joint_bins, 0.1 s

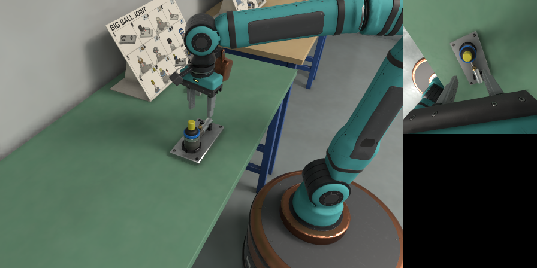R joints -34 -15 114 0 80 126, 432 246 958, 0 0 -100, 100 -3 0, 55. Camera 12 867 1506, 42 -63 -65, -83 -56 1

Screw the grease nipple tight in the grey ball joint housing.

125 128 123 128 133 120 140
